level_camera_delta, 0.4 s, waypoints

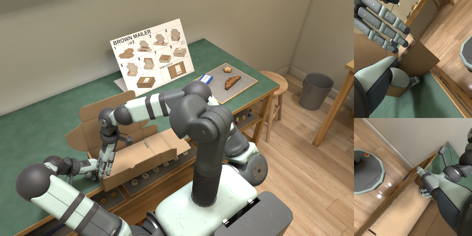R -196 835 629, 44 88 20, -73 47 -50, 23, tips 47 87 62, 22 121 81, 4 126 89, -15 121 82. L -296 938 634, 14 99 9, -79 16 -59, 3, tips 12 -34 104, 14 -49 105, 3 -51 105, -10 -53 101. Base. Camera 1753, 1 70 72, 100 -1 0

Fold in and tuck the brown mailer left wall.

R502508503500500500499t501499500m500502497r500500500 L500513499499499500497t505471483i503519491m501510495r500502499 B500500500
